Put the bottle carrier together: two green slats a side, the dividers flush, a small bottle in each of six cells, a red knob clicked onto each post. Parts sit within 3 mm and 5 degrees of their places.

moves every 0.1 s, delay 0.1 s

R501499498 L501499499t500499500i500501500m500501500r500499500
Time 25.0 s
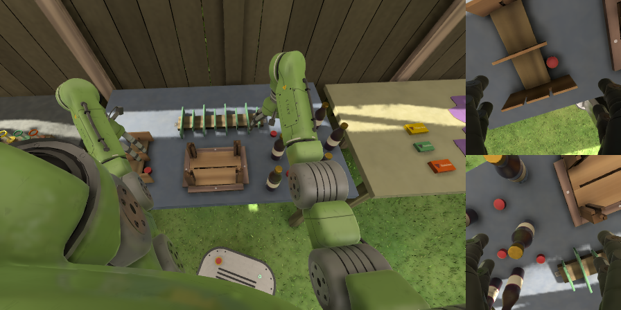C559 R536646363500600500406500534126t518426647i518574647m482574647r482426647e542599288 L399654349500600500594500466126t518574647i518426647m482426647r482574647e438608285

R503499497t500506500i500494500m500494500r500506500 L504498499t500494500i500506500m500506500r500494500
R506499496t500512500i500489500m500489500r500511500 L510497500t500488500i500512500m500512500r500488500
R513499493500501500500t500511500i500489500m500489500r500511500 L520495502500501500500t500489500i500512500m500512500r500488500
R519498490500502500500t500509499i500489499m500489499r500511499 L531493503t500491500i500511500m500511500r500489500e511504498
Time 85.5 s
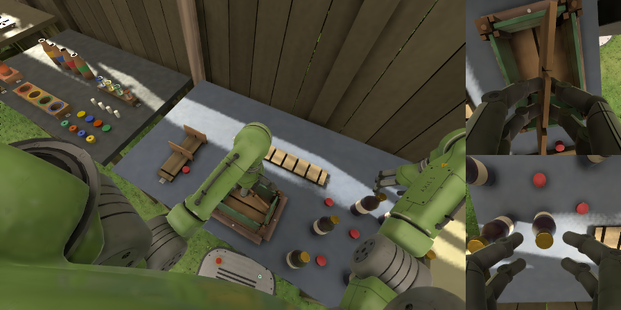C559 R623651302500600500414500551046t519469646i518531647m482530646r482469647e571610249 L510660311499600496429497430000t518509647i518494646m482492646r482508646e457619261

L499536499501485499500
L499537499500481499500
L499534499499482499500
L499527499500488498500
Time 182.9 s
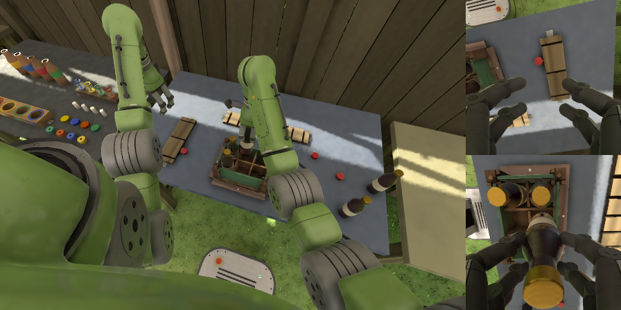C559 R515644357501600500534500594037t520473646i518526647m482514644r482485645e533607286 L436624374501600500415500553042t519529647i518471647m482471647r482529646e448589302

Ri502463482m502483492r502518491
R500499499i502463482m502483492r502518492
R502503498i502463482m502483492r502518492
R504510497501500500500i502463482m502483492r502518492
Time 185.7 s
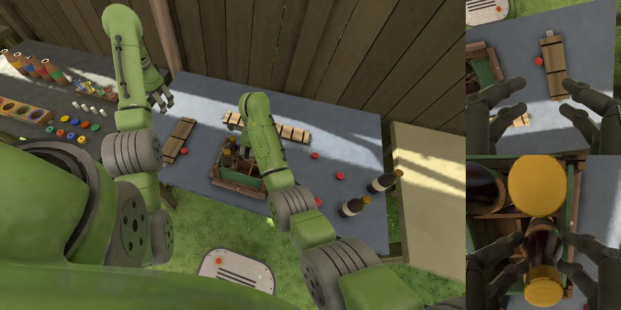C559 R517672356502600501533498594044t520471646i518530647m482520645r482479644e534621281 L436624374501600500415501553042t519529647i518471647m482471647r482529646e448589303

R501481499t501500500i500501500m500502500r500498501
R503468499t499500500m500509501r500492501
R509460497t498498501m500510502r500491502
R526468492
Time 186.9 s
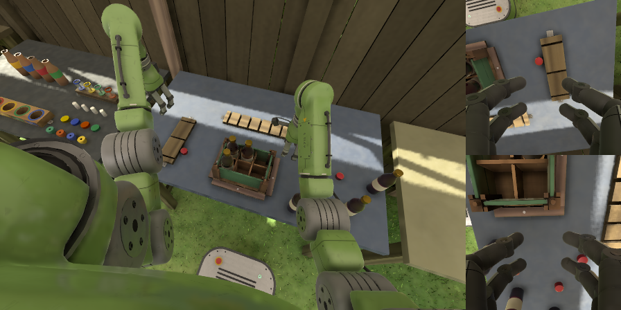C559 R558655346501600501533499594046t519469647i518531647m482531646r482470646e553620273 L436624374501600500415501553042t519529647i518471647m482471647r482529646e447589303

R558498486
R558498486
R557499486499500500500
R557498486
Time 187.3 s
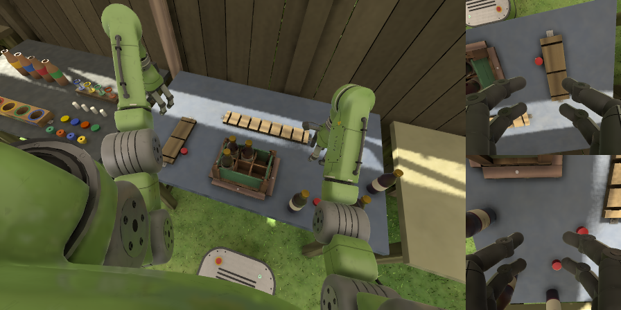C559 R582655340500600501533499594046t519469647i518531647m482531646r482470646e562619270 L436624374501600500415501553042t519529647i518471647m482471647r482529646e447589303

R557497486
R556498486
R556497487
R557497486
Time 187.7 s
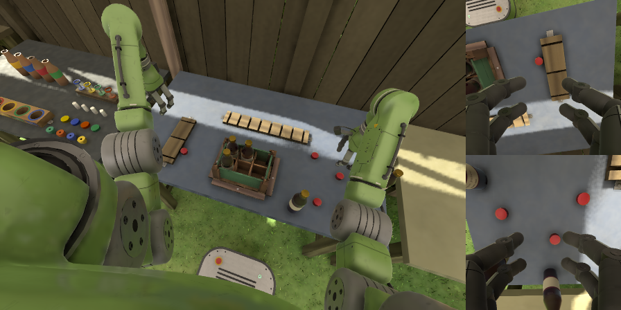C559 R605654335500600500533500594046t519469647i518531647m482531646r482470646e573617270 L436624374501600500415501553042t519529647i518471647m482471647r482529646e447589303

R556498486
R557498486500500500500
R556497487
R552497487
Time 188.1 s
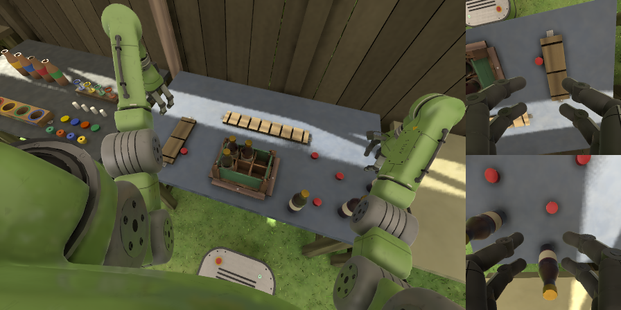C559 R628653329499600500533500594046t519469647i518531647m482531646r482470646e585613271 L436624374501600500415500553042t519529647i518471647m482471647r482529646e447589303

R546498488
R538498490
R529498492
R516498495
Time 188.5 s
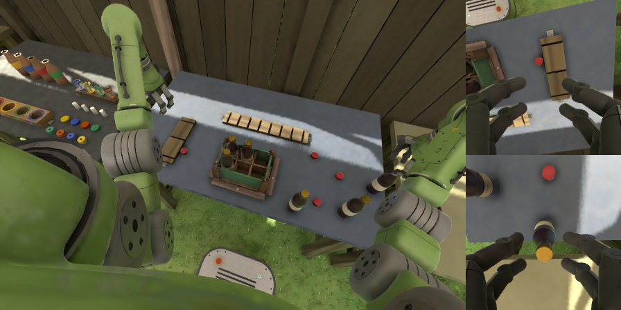C559 R646653325499600500533500594046t519469647i518531647m482531646r482470646e594608271 L436624374501600500415500553042t519529647i518471647m482471647r482529646e447589303

hold
hold
hold
R499499499
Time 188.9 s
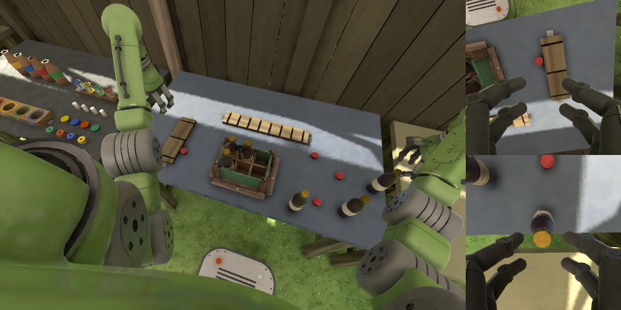C559 R649653324500600500533500594046t519469647i518531647m482531646r482470646e595608271 L436624374501600500415500553042t519529647i518471647m482471647r482529646e447589303

hold
hold
R499499499
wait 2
R498505499
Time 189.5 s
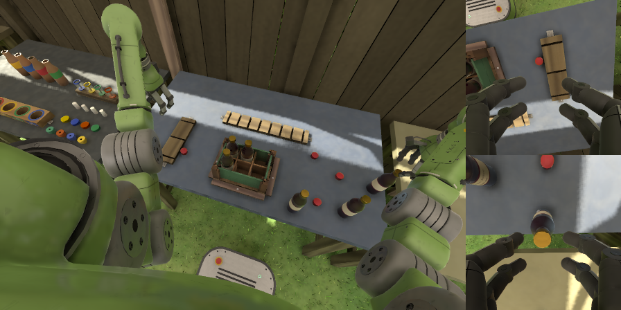C559 R649653324500600500533500594046t519469647i518531647m482531646r482470646e595608271 L436624374501600500415500553042t519529647i518471647m482471647r482529646e447589303

R498512499
R497523499
R497530499
R497535499
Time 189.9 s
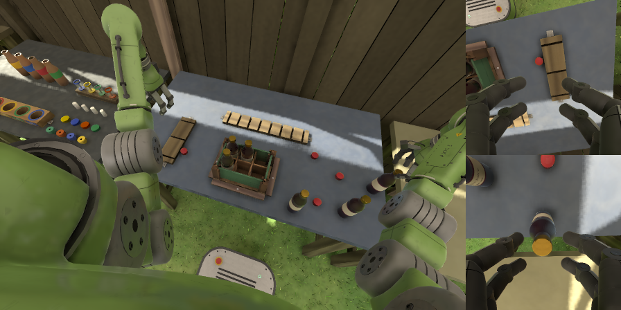C559 R648662324500600500533500594046t519469647i518531647m482531646r482470646e594611270 L436624374501600500415500553042t519529647i518471647m482471647r482529646e447589303

R499532499
R499528499
R499523498t500503500i500497500m500497500r500502500
R499517498t500505500i500495500m500495500r500505500
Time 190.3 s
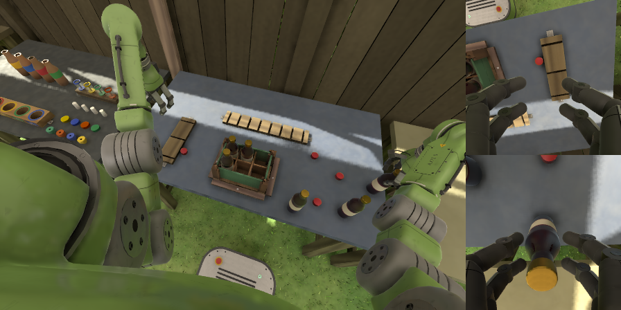C559 R648674324500600500533500594045t519470647i518531647m482530646r482470646e593615270 L436624374501600500415500553042t519529647i518471647m482471647r482529646e447589303

R500511499t500506500i500495500
R499505499t500506500i500495500m500495500r500505500
R499501499t500506500i500495500m500495500r500505500
Rt499500500i500495500m500501500r500499500
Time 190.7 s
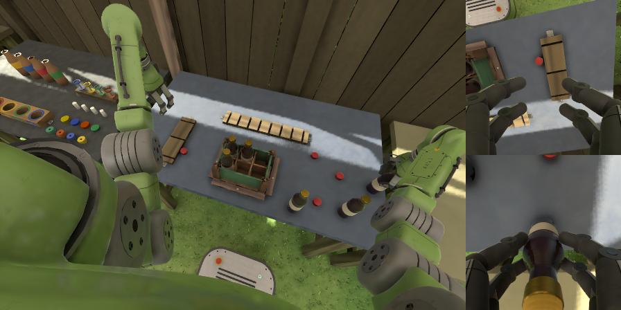C559 R648677324500600500533500594034t519476647i518526647m482526647r482474647e593616270 L436624374501600500415500553042t519529647i518471647m482471647r482529646e447589303

Rt500505498i500494498m500494498r500506498
Rt500514495i500481493m500480493r500519494
Rt500523491i500470487m500469487r500530488
R500498499m500471488
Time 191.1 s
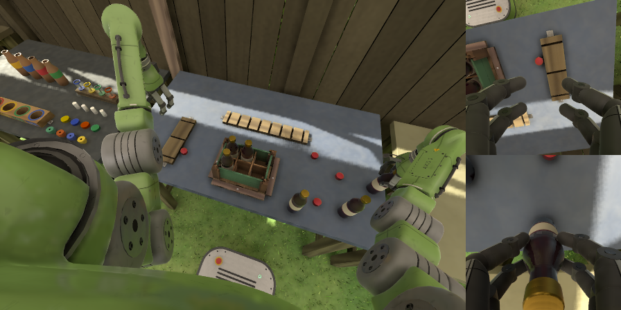C559 R648677324500600500533500594030t519478646i518524646m482524646r482476646e593616269 L436624374501600500415500553042t519529647i518471647m482471647r482529646e447589303

R499491499m500471488
R498482499i500470488m500470488r500529488
R491472500t499522491i500469486m500468487r500530487
R480468500t499523490i500467485m500467486r500532486
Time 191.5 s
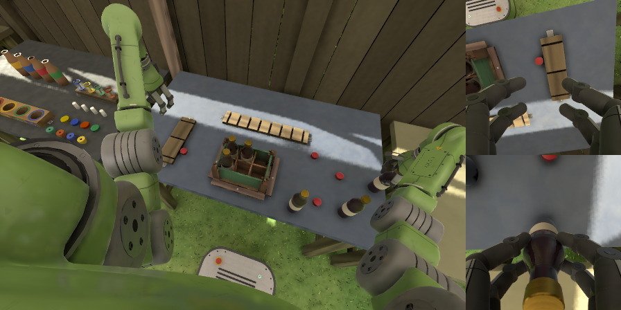C559 R646672324500600500533500594029t519478646i518523646m482524646r482477646e592616269 L436624374501600500415500553042t519529647i518471647m482471647r482529646e446589303

R464471503
R451479504
R443486505
R442487505
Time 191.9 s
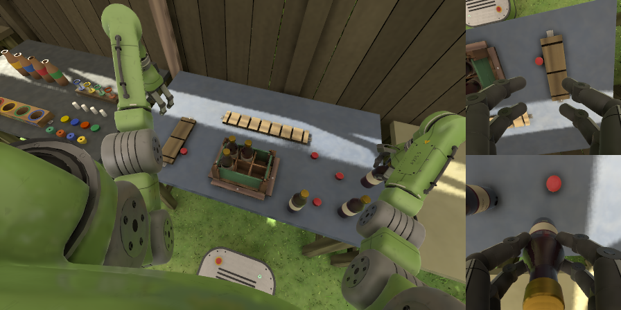C559 R629663326501600500533499594029t519478646i518523646m482524646r482477646e582620268 L436624374501600500415500553042t519529647i518471647m482471647r482529646e447589303

R442487505
R443487504
R443486504
R443486505
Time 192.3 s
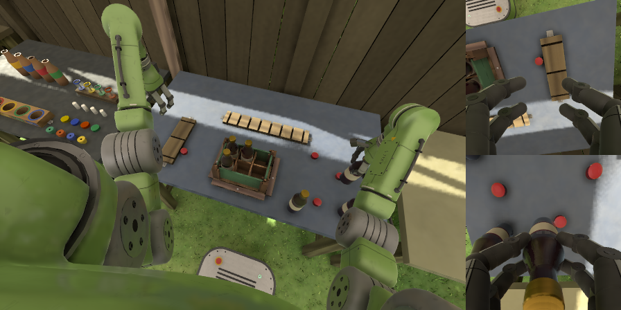C559 R609659328501600500533499594029t519478646i518523646m482524646r482477646e573622266 L436624374501600500415500553042t519529647i518471647m482471647r482529646e447589303

R443486506
R443487506
R443487507
R443487509
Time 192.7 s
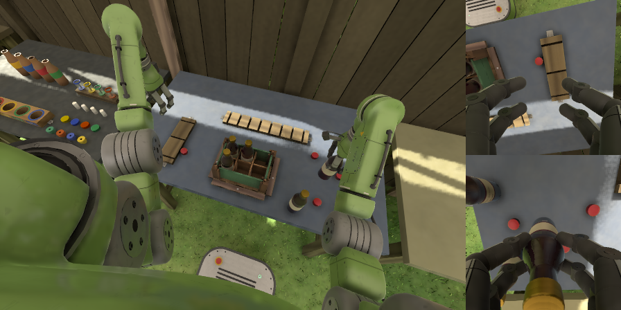C559 R583653332501600500533500594029t519478646i518523646m482524646r482477646e560619264 L436624374501600500415500553042t519529647i518471647m482471647r482529646e447589303

R444487510
R445487511
R446486513
R446486514
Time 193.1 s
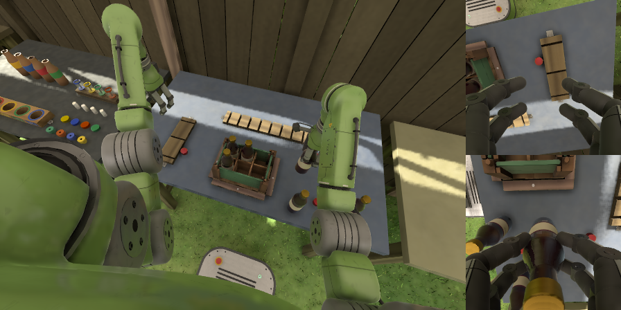C559 R560648338501600500533500594029t519478646i518523646m482524646r482477646e552614266 L436624374501600500415500553042t519529647i518471647m482471647r482529646e447589303

R447486516
R448487518
R451487520
R455488520
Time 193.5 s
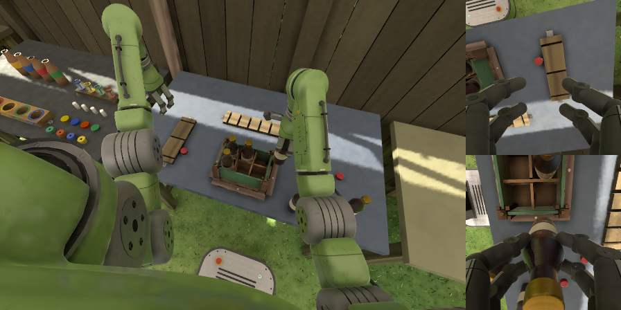C559 R539644346501600499533500594029t519478646i518523646m482524646r482477646e544609274 L436624374501600500415500553042t519529647i518471647m482471647r482529646e447590303

R468495514
R483503508
R495504502
hold
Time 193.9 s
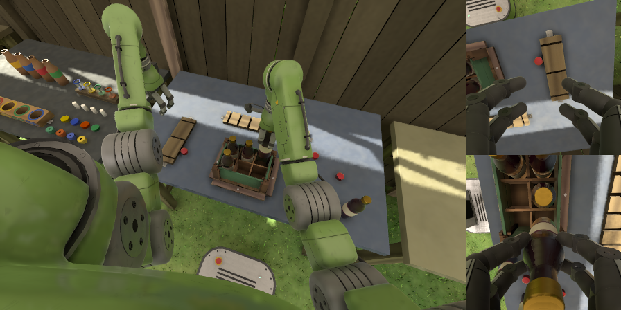C559 R530644351500600500533500594029t519478646i518523646m482524646r482477646e540608279 L436625374501600500415501553042t519529647i518471647m482471647r482529646e448589302

hold
R501499498
hold
Re500478496
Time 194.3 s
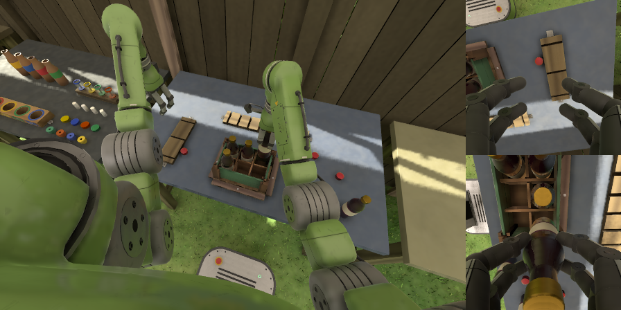C559 R530644351500600500533500594029t519478646i518523646m482524646r482477646e540609279 L436624374501600500415501553042t519529647i518471647m482471647r482529646e447589303

Re500478496
hold
R502497498
R502497497
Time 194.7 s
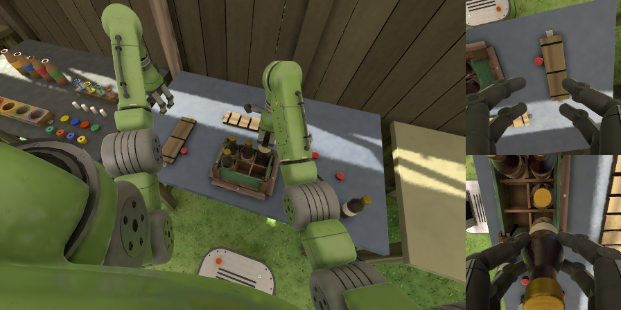C559 R530644351500600500533500594029t519478646i518523646m482524646r482477646e540609279 L436624374501600500415501553042t519529647i518471647m482471647r482529646e447589302

hold
hold
R501498499
hold
R501501498
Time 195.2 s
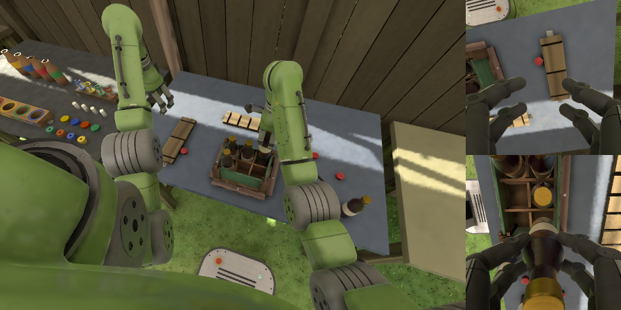C559 R530644351500600500533500594029t519478646i518523646m482524646r482477646e540609279 L436625374501600500415501553042t519529647i518471647m482471647r482529646e447589303

R500507498
R500517498e500509499
R500525499500501499500e500510497
R501533499
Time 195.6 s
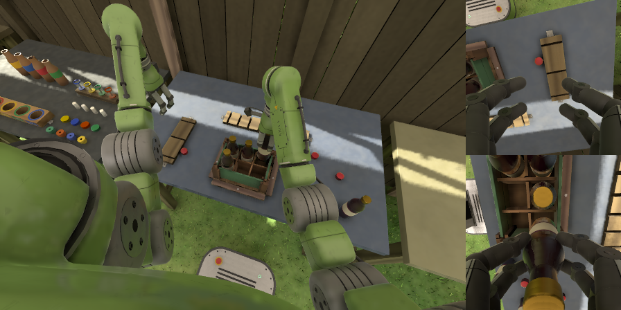C559 R530651351501600500534500594029t519478646i518523646m482524646r482477646e540612278 L436624374501600500415501553042t519529647i518471647m482471647r482529646e447589303

R501539499500500500500
R501539499
R501535498
R501527498
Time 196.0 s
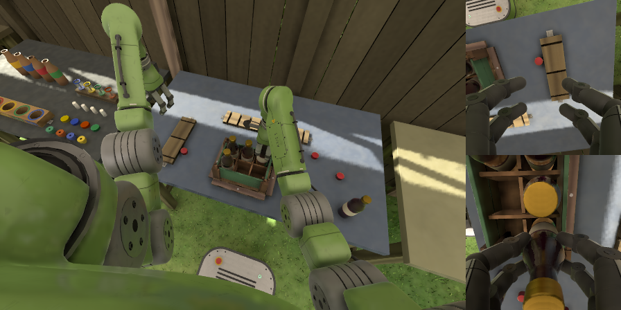C559 R530667351501600499534501594029t519478646i518523646m482524646r482477646e540620276 L436624374501600500415501553042t519529647i518471647m482471647r482529646e447589302

R500518498
R500510498t500512496i500483494m500482494r500517494
Rt500500499i500499500m500499500r500501500
Rt500499500i500501500m500501500r500499500
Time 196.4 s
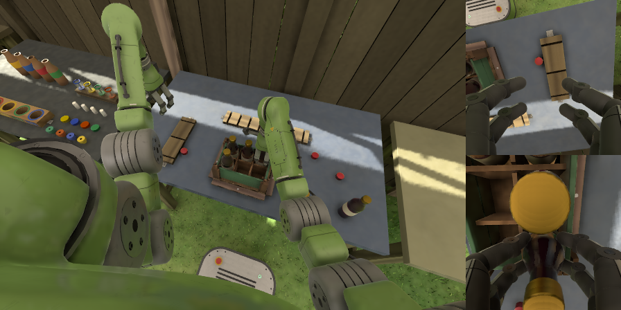C559 R530673351501600499534500594030t519477646i518524646m482524646r482476646e541623275 L436624374501600500415501553042t519529647i518471647m482471647r482529646e447589303

R501498499t500499500i500501500m500501500r500499500
Rt500499500i500501500m500501500r500499500
Rt500498500i500502500m500502500r500498500
Rt500496500i500504500m500504500r500497500
Rr500497500
